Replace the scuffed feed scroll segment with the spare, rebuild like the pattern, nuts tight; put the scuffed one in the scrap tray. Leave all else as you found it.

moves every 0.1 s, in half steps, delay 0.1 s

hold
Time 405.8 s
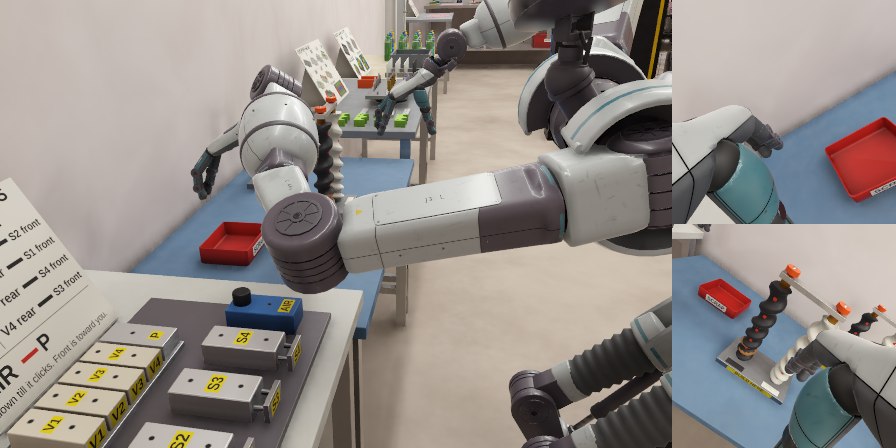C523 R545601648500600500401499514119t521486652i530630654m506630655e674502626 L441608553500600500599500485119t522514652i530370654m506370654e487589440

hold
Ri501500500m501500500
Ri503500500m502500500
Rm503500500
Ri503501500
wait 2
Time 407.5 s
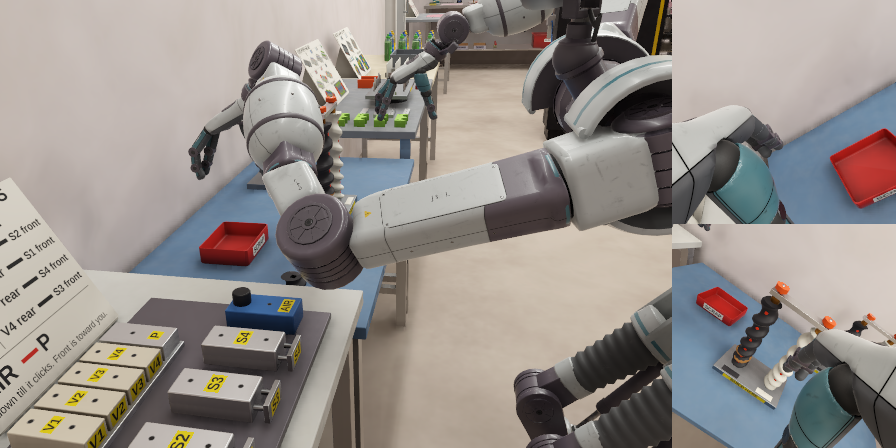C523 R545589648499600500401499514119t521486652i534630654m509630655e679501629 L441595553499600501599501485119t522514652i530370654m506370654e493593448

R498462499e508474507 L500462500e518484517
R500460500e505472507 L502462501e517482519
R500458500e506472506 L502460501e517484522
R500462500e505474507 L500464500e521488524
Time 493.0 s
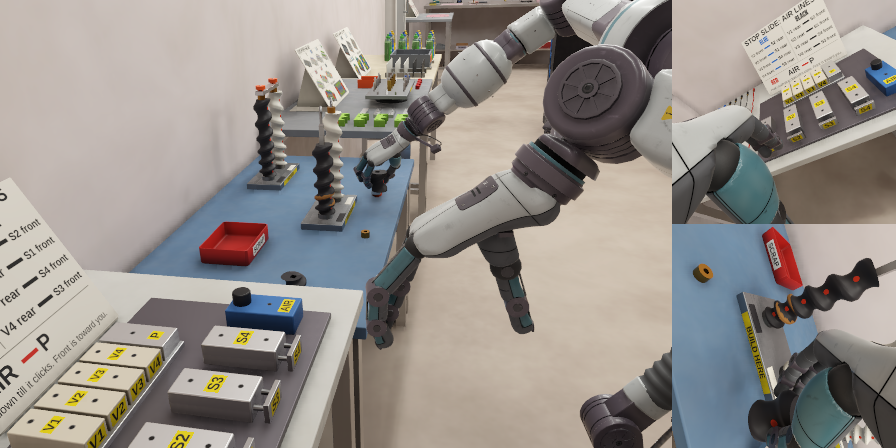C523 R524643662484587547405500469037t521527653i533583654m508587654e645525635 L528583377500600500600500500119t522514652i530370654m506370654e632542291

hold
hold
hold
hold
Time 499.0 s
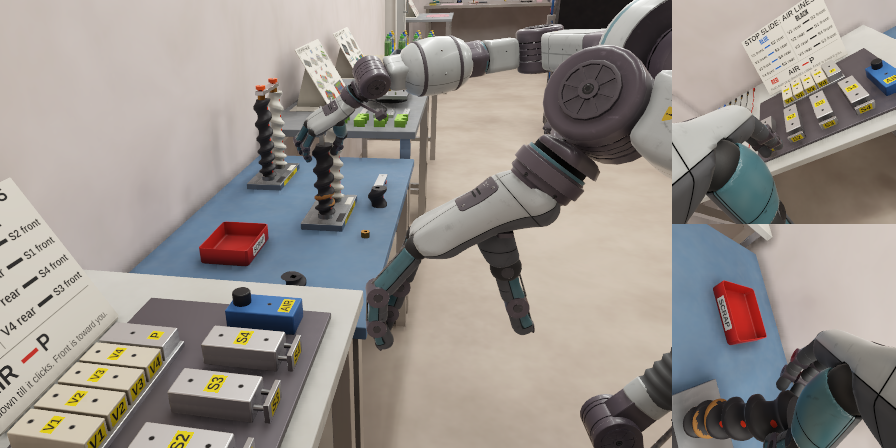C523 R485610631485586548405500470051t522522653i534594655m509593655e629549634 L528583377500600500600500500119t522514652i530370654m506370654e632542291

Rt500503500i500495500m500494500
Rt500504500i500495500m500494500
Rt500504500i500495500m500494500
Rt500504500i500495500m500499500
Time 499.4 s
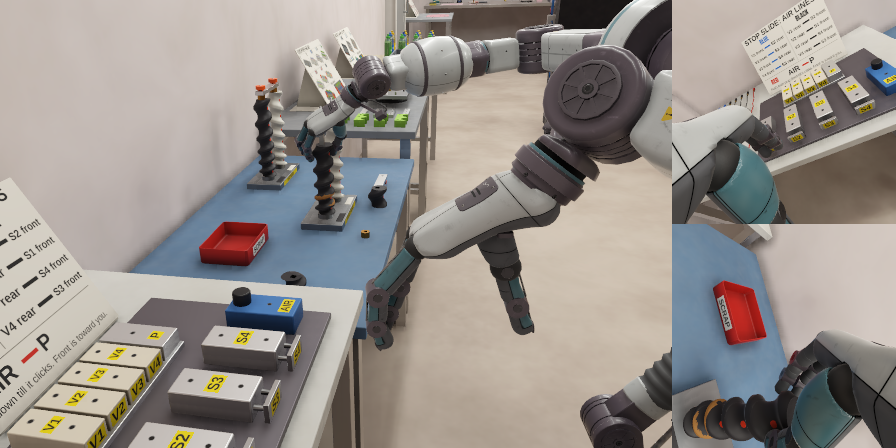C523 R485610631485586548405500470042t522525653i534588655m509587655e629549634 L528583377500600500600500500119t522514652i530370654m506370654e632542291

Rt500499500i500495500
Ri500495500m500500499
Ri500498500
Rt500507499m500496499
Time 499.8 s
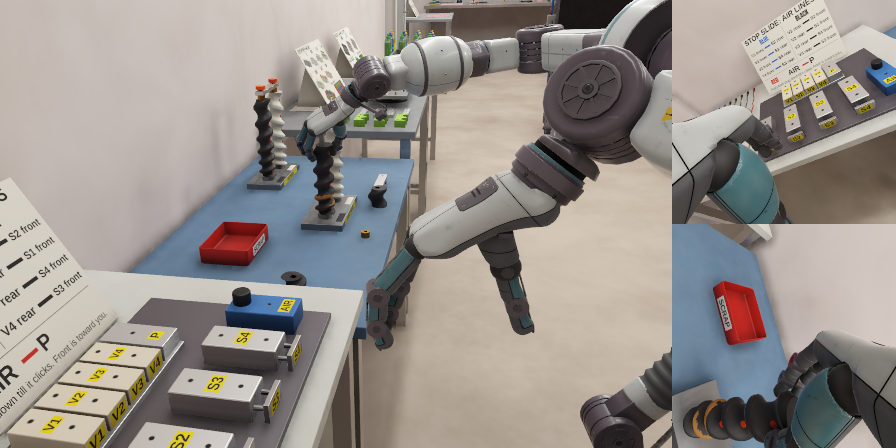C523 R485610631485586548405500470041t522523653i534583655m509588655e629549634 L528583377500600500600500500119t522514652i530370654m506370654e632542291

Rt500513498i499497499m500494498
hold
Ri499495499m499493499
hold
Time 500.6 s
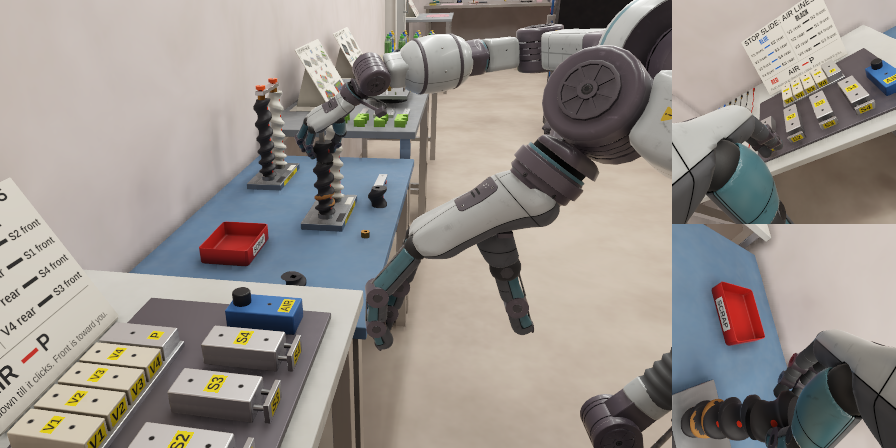C523 R485605631484586548405500470038t522527653i533583655m509587655e629548634 L528583377500600500600500500119t522514652i530370654m506370654e631542291

R500394500t501513498i500495499
R498384499t501514497i499494498m499491497
R498386499
R498390499
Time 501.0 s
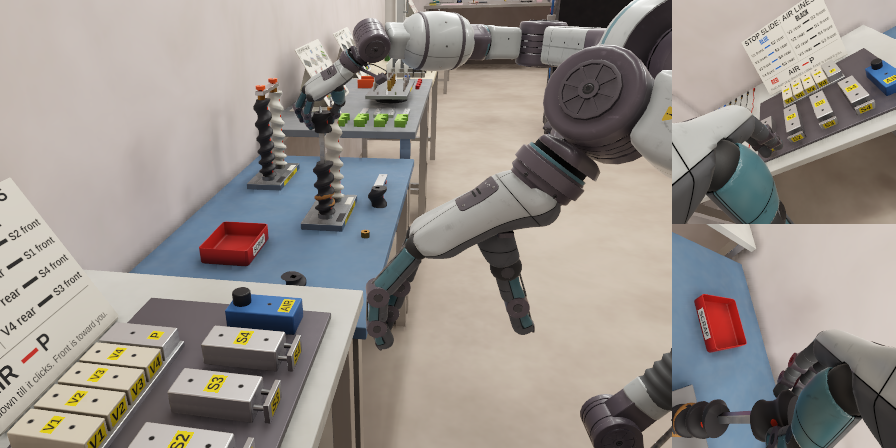C523 R485585631484586548405500469037t522527653i534583655m509587655e629546635 L528583377500600500600500500119t522514652i530370654m506370654e631542291

R500396500m500491497
R502418497
R504448489
R516480468
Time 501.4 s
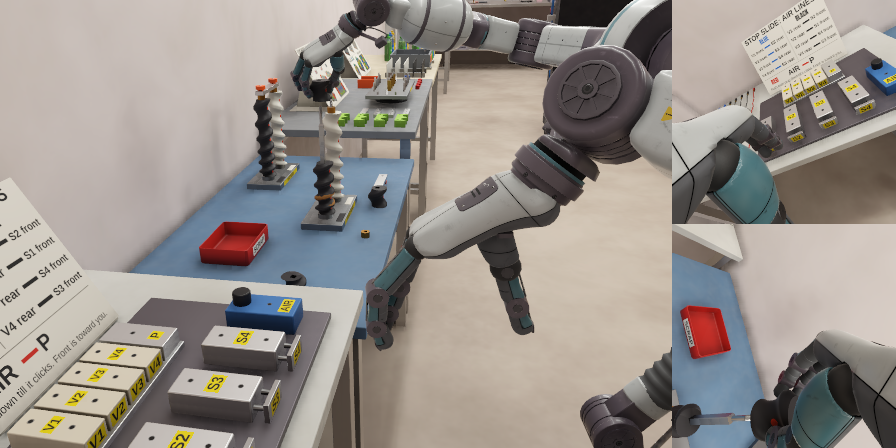C523 R486565630484587547405500469037t522528653i533583654m509587655e625547634 L528583377500600500600500500119t522514652i530370654m506370654e631542291

R528506447
R536536433
R537564432
R533588443
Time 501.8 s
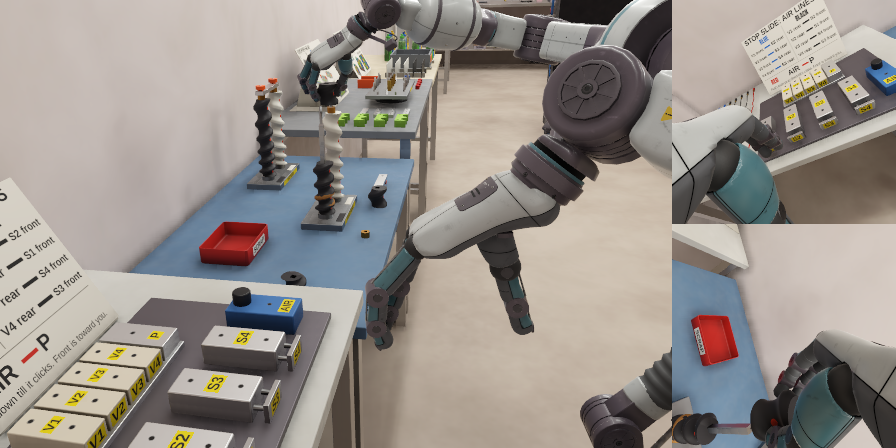C523 R493572617485586548405500470037t522528653i533583654m509587655e631542635 L528583377500600500600500500119t522514652i530370654m506370654e632542291

R526600455
R523606460t499513498
R520606461
R521604459
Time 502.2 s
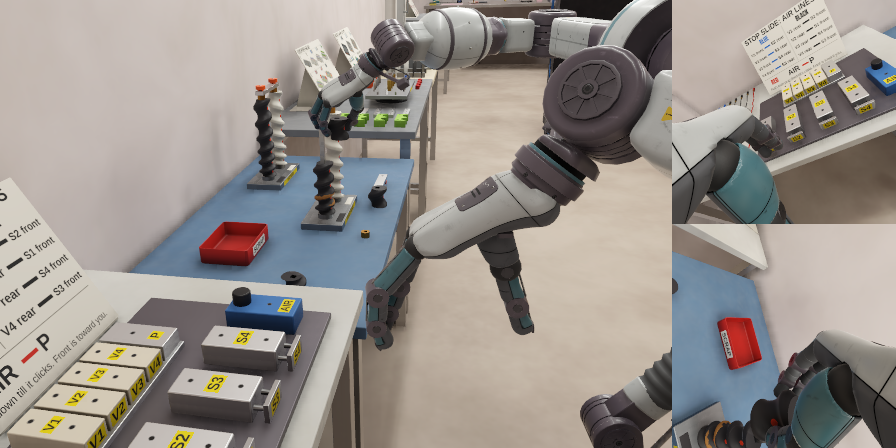C523 R497593608485586548405500470037t522527653i533583654m509587655e635540635 L528583377500600500600500500119t522514652i530370654m506370654e632542291

R521604459
R523604460
R523604460
R521604459
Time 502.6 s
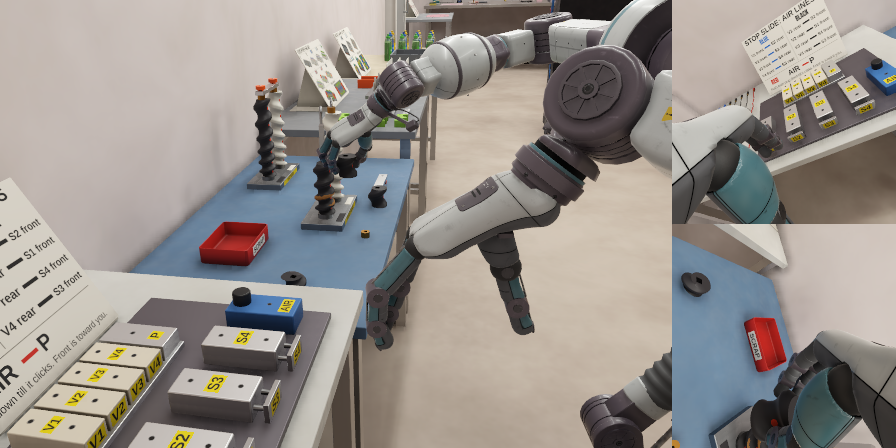C523 R501613601485586548405500470037t522527653i533583654m509587655e634543635 L528583377500600500600500500119t522514652i530370654m506370654e632542291

R521604459
R518604464e481536496
R514598471e482540494
R508582482e485538494
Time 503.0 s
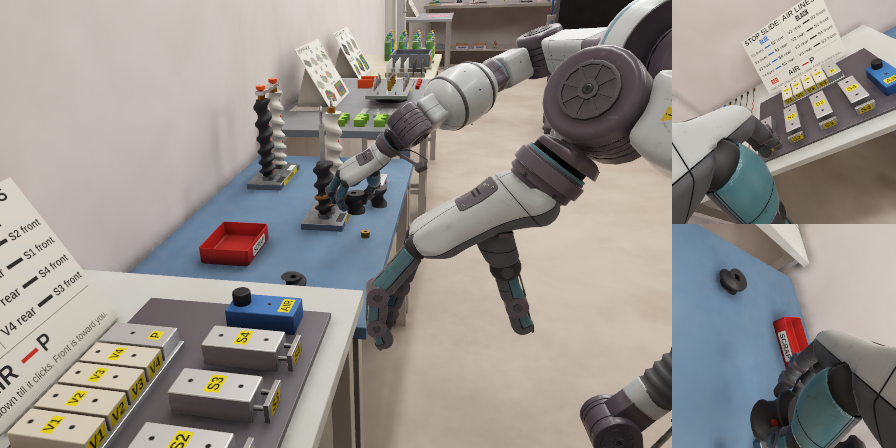C523 R505637593484586548405500470037t521527653i533583654m509587655e630553634 L528583377500600500600500500119t522514652i530370654m506370654e631543291

R508566491
R503532499
hold
R500498500
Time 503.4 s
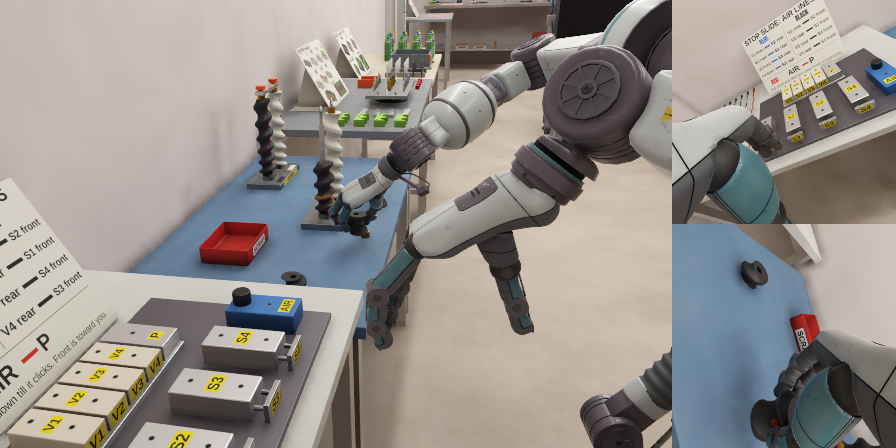C523 R506646592485586548405500470037t521527653i533583654m509587655e629557633 L528583377500600500600500500119t522514652i530370654m506370654e631542291

hold
R500502500
R503522502502496501500
R505544503503494502500
R505552503
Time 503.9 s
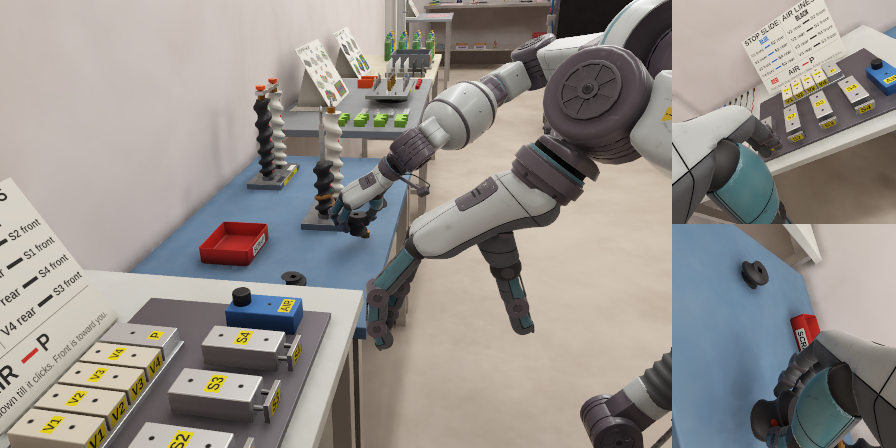C523 R506647592484586548405500469037t521527653i533583654m509587655e629558633 L528583377500600500600500500119t522514652i530370654m506370654e632542291

R502542501502496501500
R502524501500498500500
hold
hold
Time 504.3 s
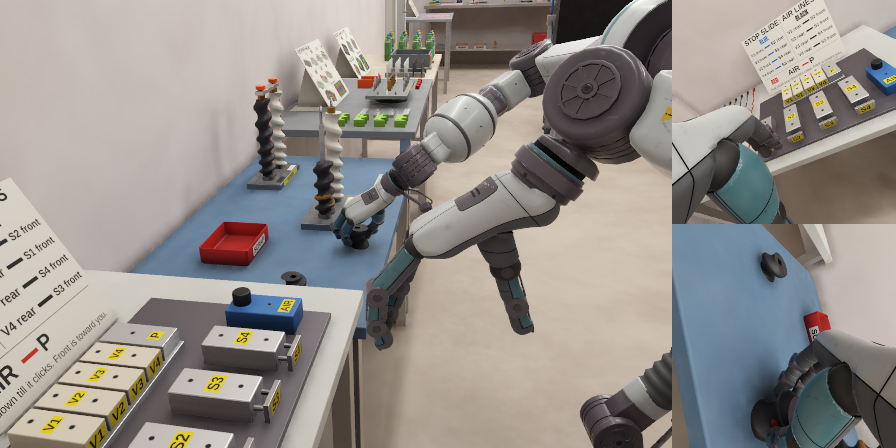C523 R507656592482585549406500466037t521527653i533582654m509587655e629562633 L528583377500600500600500500119t522514652i530370654m506370654e632542291

hold
Rt500510498i500496499m500493498
Rt500503500i500498500m500498500
Rt500499500i500501500m500501500
hold
Rt500499500i500501500m500501500
Rt500499500i500501500
Rt500497500i500503500m500503500
Rt500493500i500510500m500507499
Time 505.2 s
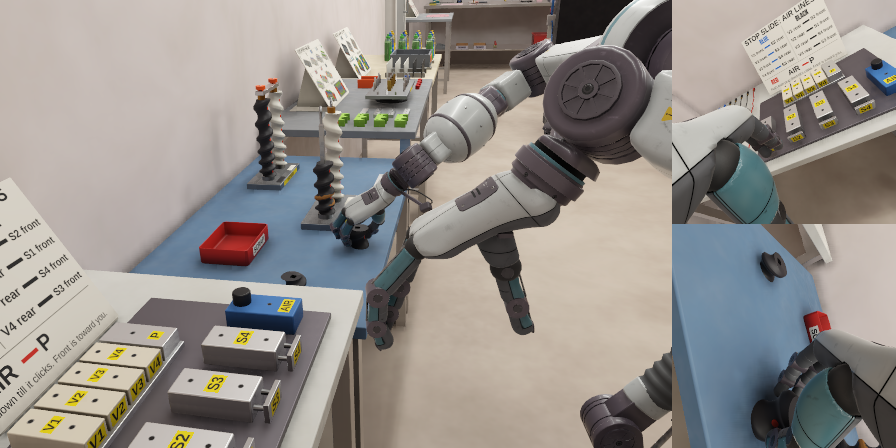C523 R507656592482586549406500466041t521525653i534584655m509589655e629562633 L528583377500600500600500500119t522514652i530370654m506370654e632542291

Rt500490500i500513500m500510499
Rt500489500i500514500m500510499
Rt500493500i500509500
Rt500498500
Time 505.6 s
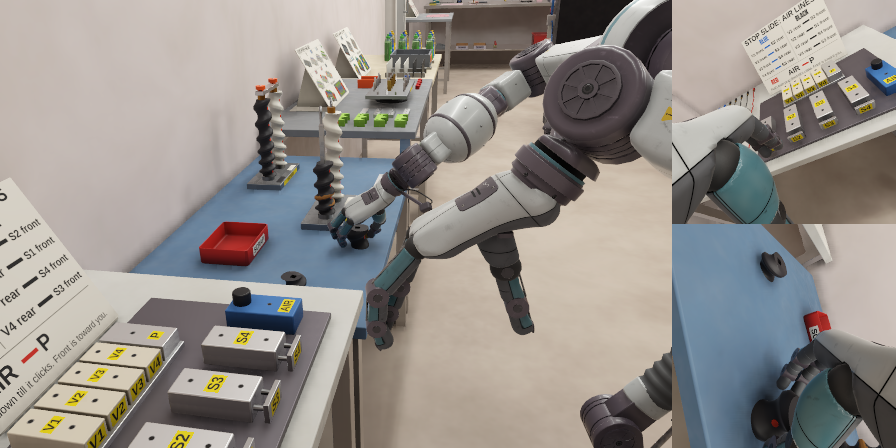C523 R507656592482586549406500466065t521514653i534599655m509600654e629562633 L528583377500600500600500500119t522514652i530370654m506370654e631542291

hold
hold
R500500496
R508492479
R514480460
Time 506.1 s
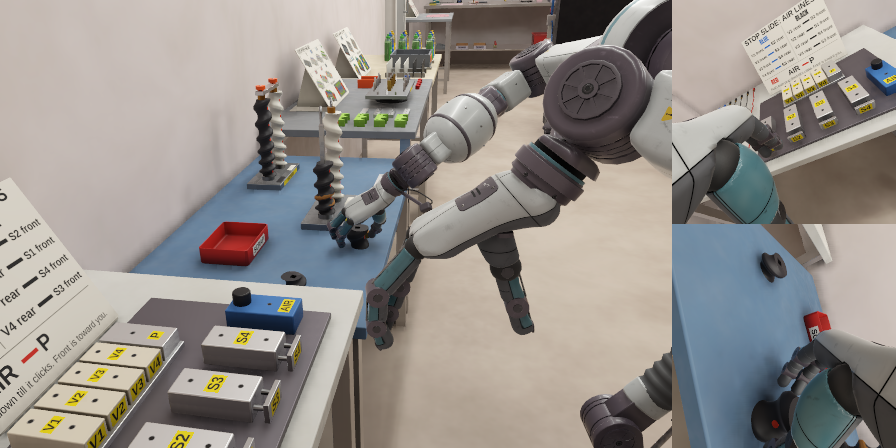C523 R508656590482586548406499466067t521514653i534602655m509602654e629562633 L528583377500600500600500500119t522514652i530370654m506370654e632542291

R519460447
R518442446
R501432478
R481430521
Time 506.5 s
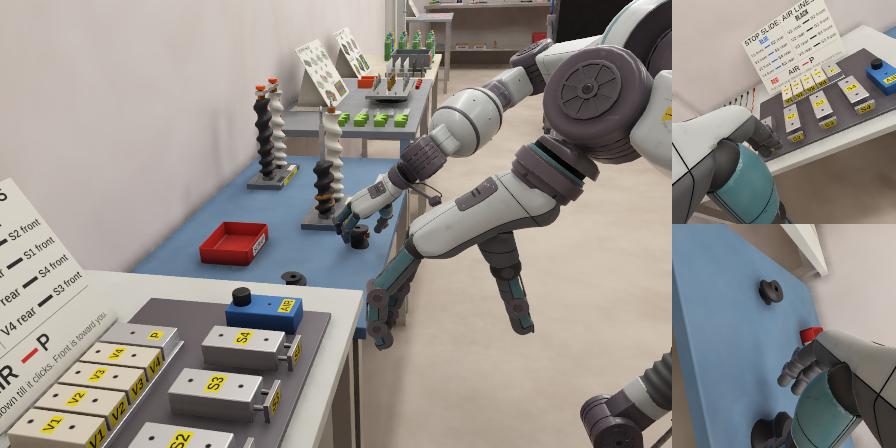C523 R510645581482585549406499466067t521514653i534602655m509602654e629559633 L528583377500600500600500500119t522514652i530370654m506370654e631542291

R464434558498502499500
R455438578
R451440585498502499500
R451438585498504499500
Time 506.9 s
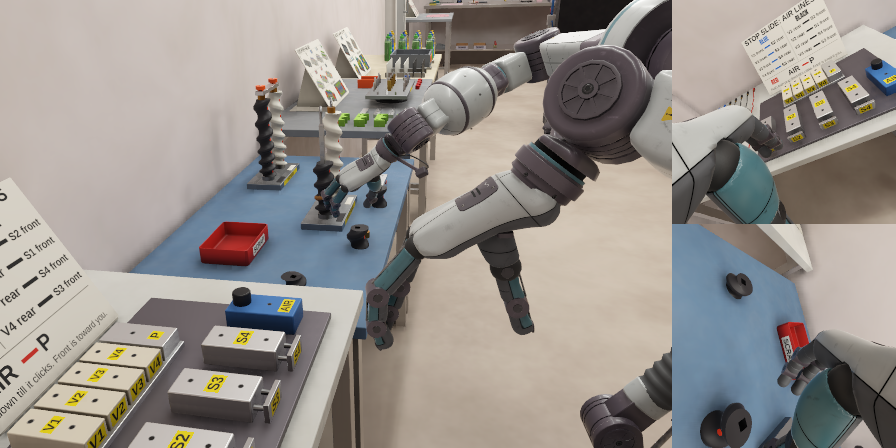C523 R502631596483586548406500467067t521514653i534602655m509602654e631552634 L528583377500600500600500500119t522514652i530370654m506370654e632542291

R452438583
R451442585
R454456587500502500500
R460476585
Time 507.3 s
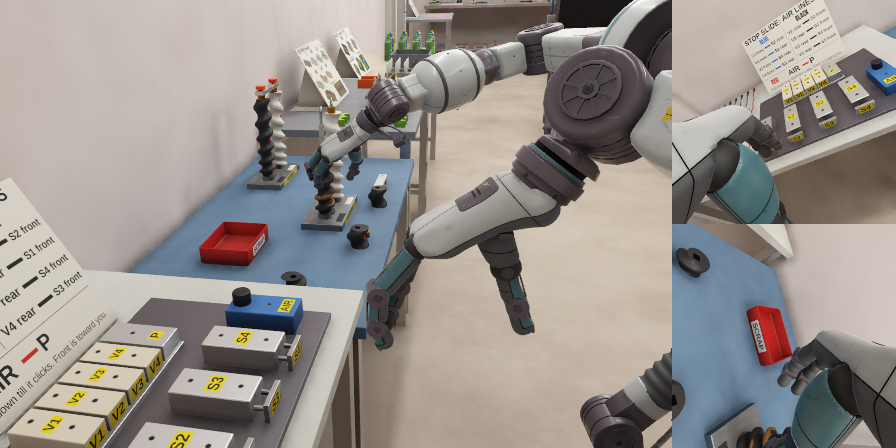C523 R492619613485586548405500469067t521514653i534602655m509602654e630550634 L528583377500600500600500500119t522514652i530370654m506370654e632542291

R467496578
R475514567
R483522553
R489520540
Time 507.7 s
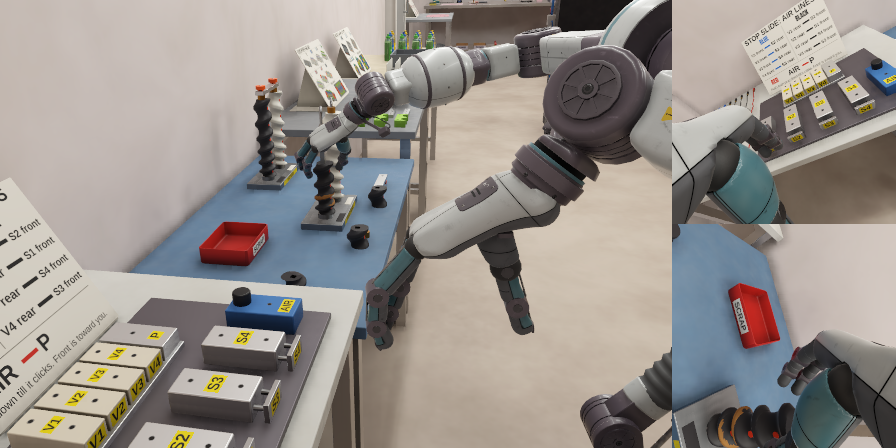C523 R486621628485587547405500469067t521514653i534602655m509602654e628552634 L528583377500600500600500500119t522514652i530370654m506370654e632542291

R494512522
R498504508
R500500500500500500500
hold
R500500500
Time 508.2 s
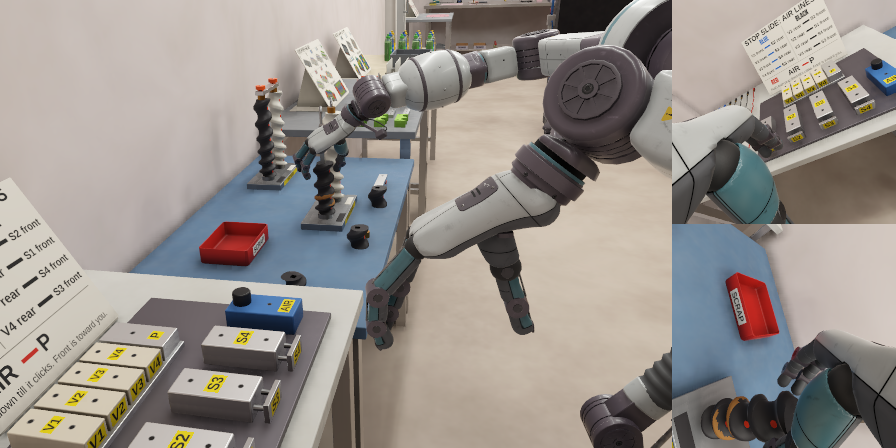C523 R485622631485587548405500469067t521514653i534602655m509602654e628553634 L528583377500600500600500500119t522514652i530370654m506370654e632542291

Rt500503500i500498500m500499500
R499500502500502500500t500506500i500495500m500495500
hold
R500500500500502500500t500505500i500495500m500496500
Rt500504500i500495500m500496500
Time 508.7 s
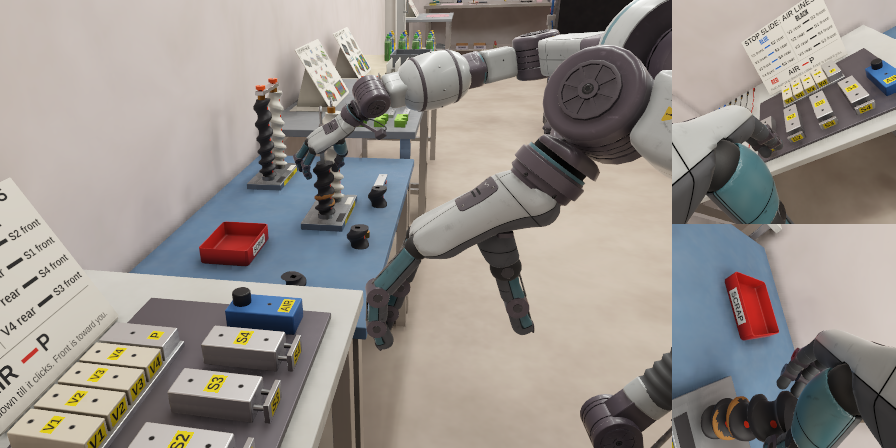C523 R485622631485587548405500470057t521519653i534597655m509597654e627553634 L528583377500600500600500500119t522514652i530370654m506370654e631542291

Ri500495500m500496500
Rt500503500i500495500m500496500
Rt500504500i500495500m500496500
Ri500495500m500496500
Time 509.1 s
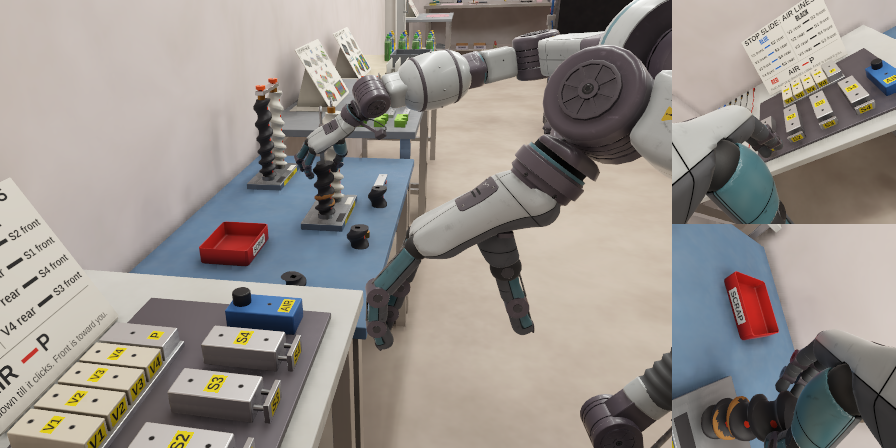C523 R485622631485587548404500470048t521523653i534590655m509593654e627553634 L528583377500600500600500500119t522514652i530370654m506370654e631542291

Rt500504500i500495500m500496500
Rt500504500i500495500m500496500
Rt500499500i500495500m500496500
Ri500495500m501501500
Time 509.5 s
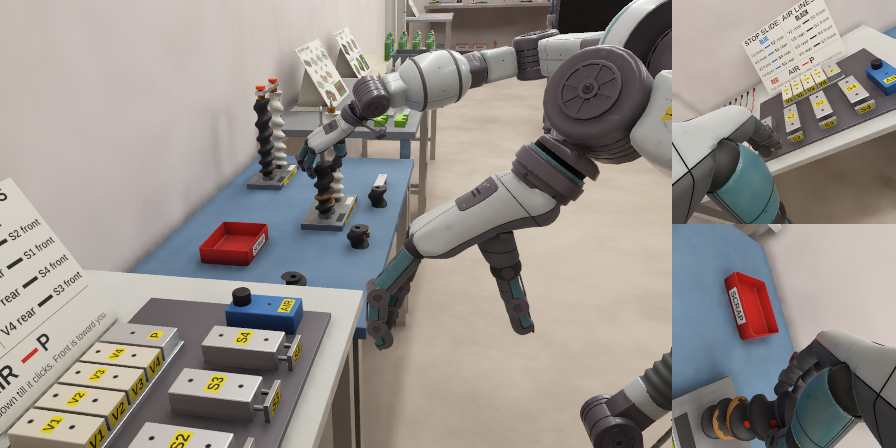C523 R485622631485587548404500470041t521525653i534585655m509589654e627553634 L528583377500600500600500500119t522514652i530370654m506370654e631542291

Rt500503500i500499500m501500500
Rt501511498i500498499m500498499
Rt501516497i499496498m500494498
Rt501510498i499497499m500495499
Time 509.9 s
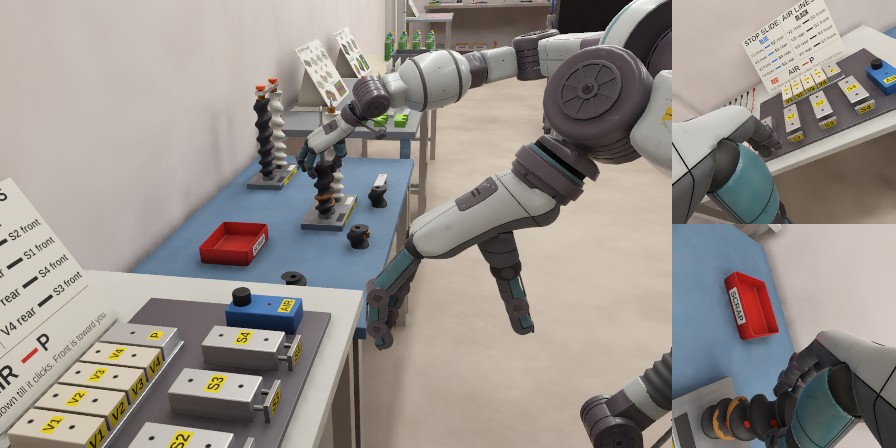C523 R485622631485587548404500470039t522527653i534583655m509589654e627553634 L528583377500600500600500500119t522514652i530370654m506370654e631542291

Rt500509499i499496499m500495499
Rt500510499m500494499
Rt500512498i499495499
R500496500m499493498
R500474500i499495499
R498448499
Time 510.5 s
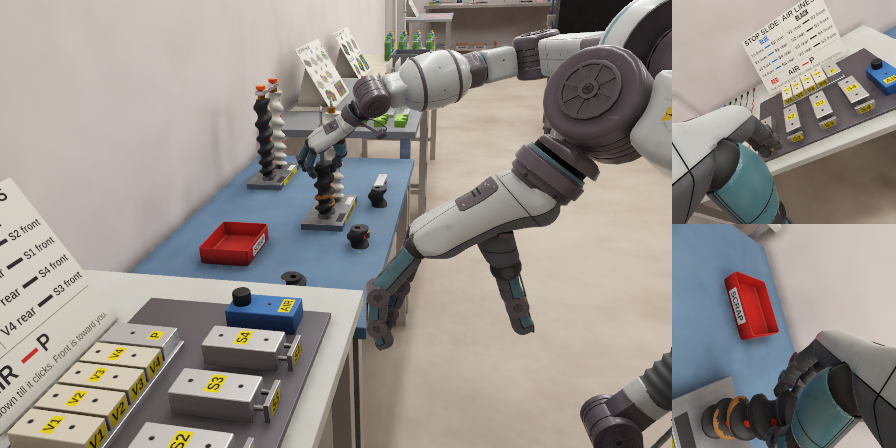C523 R486622631485587548404500470037t522528653i533583654m509589654e628553634 L528583377500600500600500500119t522514652i530370654m506370654e632542291

R498416499
R498396499
R498386499
R497386501
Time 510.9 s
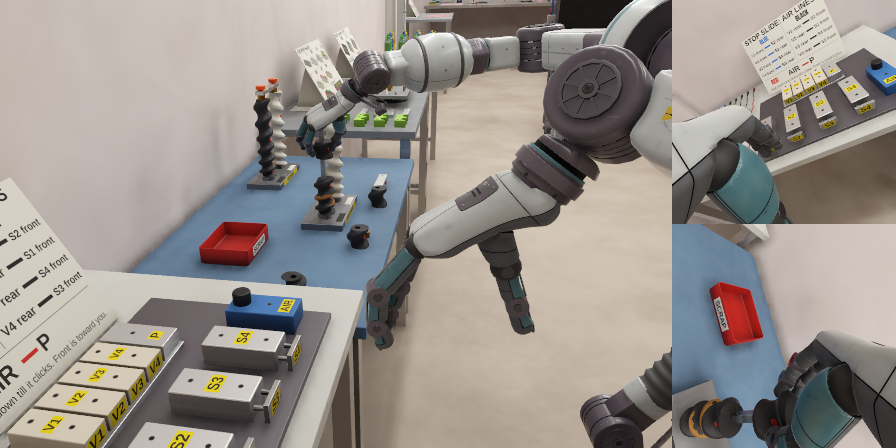C523 R486601631485586548404500470037t522528653i533583654m508588654e629548634 L528583377500600500600500500119t522514652i530370654m506370654e631542291

R497384501
R497384501e488486500
R496386500e485494498
R498390499
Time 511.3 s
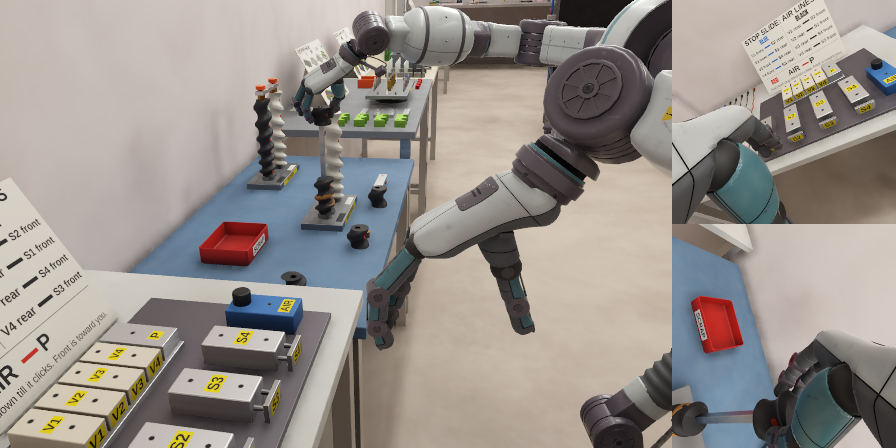C523 R485581631485587548405500470037t522528653i533583654m508588654e629546634 L528583377500600500600500500119t522514652i530370654m506370654e631543291

R505414499
R514446496
R536476493
R560504493
